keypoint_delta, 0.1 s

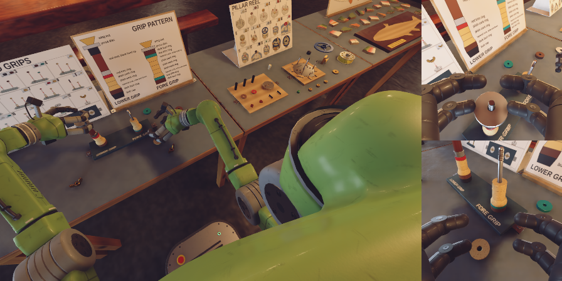R -222 567 423, -86 50 14, 16 0 99, 51, tips 18 -33 133, 18 34 133, -18 34 133, -18 -34 133. L -438 464 395, 28 50 82, 95 0 -32, 14, tips 18 16 128, 18 -14 127, -18 -27 130, -18 27 130. Base. Camera 1447, 0 85 53, 100 0 0

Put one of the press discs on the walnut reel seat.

R484532483499499504498499495t500500500i500500500m500500500r500500500 L499500500505501499496501501t500501500i500501500m500509497r500491497 B500500500
